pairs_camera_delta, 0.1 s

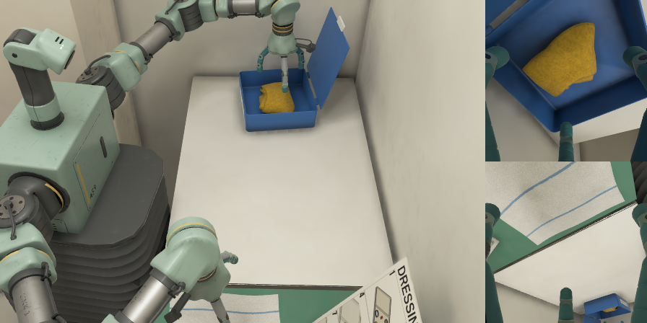R -63 258 1003, 6 52 85, -45 -74 49, 142, tips 0 -82 147, 71 41 146, -71 41 147. L 121 -270 1577, 4 70 71, 7 71 -71, 130, tips 0 73 147, 63 -36 146, -63 -36 147. Base. Camera 1049, 0 -71 -70

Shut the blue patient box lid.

R: position x=+0 y=+0 z=+0 rotation rx=+0.1 ry=+0.0 rz=+0.0 thumb thumb_x=+0 thumb_y=+0 thumb_z=+0 index index_x=+0 index_y=+0 index_z=+0 middle middle_x=+0 middle_y=+0 middle_z=+0 | L: position x=+16 y=-29 z=-26 rotation rx=+3.0 ry=+9.8 rz=-2.1 grip=+1 thumb thumb_x=+0 thumb_y=+0 thumb_z=-1 index index_x=+0 index_y=+0 index_z=+0 middle middle_x=+0 middle_y=+0 middle_z=+0 | base forward=+0 left=+0 turn_left=+0.0
